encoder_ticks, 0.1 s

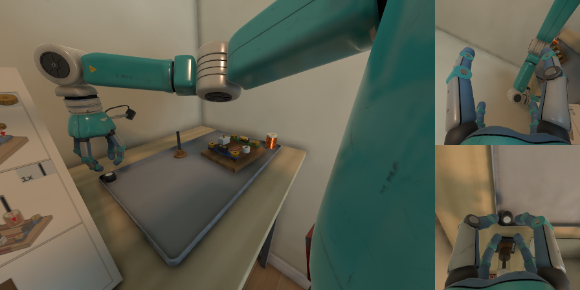R joints 69 27 -53 67 -114 95 91, 560 -145 62, 2 0 -100, -72 70 -1, 40, tips 0 -28 123, 25 0 123, 0 25 123, -25 0 123. L joints 62 39 -28 139 -121 51 -73, 339 -20 424, 28 -96 -7, -92 -25 -29, 126, tips 0 73 123, 73 0 123, 0 -73 123, -73 0 123. Torso joints 425. Base. Head -51 24. Camera 135 -72 251, 57 -71 -41, -78 -62 0
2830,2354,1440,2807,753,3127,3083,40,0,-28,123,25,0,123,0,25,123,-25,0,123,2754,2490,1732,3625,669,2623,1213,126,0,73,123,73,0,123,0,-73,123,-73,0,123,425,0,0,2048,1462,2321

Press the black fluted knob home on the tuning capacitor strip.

2829,2355,1440,2809,752,3127,3084,31,0,-22,122,18,0,121,0,18,121,-19,0,121,2754,2490,1732,3626,669,2623,1213,126,0,73,123,73,0,123,0,-73,123,-73,0,123,425,0,0,2048,1464,2320
